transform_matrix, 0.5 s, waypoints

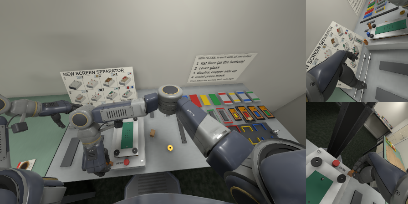R 191 180 120, 0 1 -100, -100 -7 0, 5, tips 15 37 124, 23 57 125, 6 57 125, -10 40 66, -22 39 60. L 392 360 173, 0 0 -100, -65 76 0, 86, tips 15 4 125, 23 -97 126, 7 -97 125, -10 -40 66, -22 -39 60. Base. Head -6 52. Camera 107 -6 624, 62 -6 -78, -10 -99 0
right matrix: 0.073 -0.997 -0.002 0.191 -0.997 -0.073 0.007 0.180 -0.007 0.002 -1.000 0.120; gripper: 0.005; thumb: 0.015 0.037 0.124; index: 0.023 0.057 0.125; middle: 0.006 0.057 0.125; ring: -0.010 0.040 0.066; little: -0.022 0.039 0.060
left matrix: -0.764 -0.646 -0.001 0.392 -0.646 0.764 -0.003 0.360 0.003 -0.001 -1.000 0.173; gripper: 0.086; thumb: 0.015 0.004 0.125; index: 0.023 -0.097 0.126; middle: 0.007 -0.097 0.125; ring: -0.010 -0.040 0.066; little: -0.022 -0.039 0.060
base: 0.000 0.000 0.000
head: -0.101 0.900

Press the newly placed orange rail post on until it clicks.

right matrix: 0.072 -0.997 0.001 0.193 -0.997 -0.072 0.004 0.180 -0.004 -0.002 -1.000 0.106; gripper: 0.003; index: 0.024 0.054 0.125; middle: 0.006 0.055 0.125; little: -0.021 0.039 0.060
left matrix: -0.764 -0.646 -0.003 0.393 -0.646 0.764 -0.003 0.360 0.004 -0.001 -1.000 0.173; ring: -0.010 -0.040 0.067; little: -0.021 -0.039 0.060
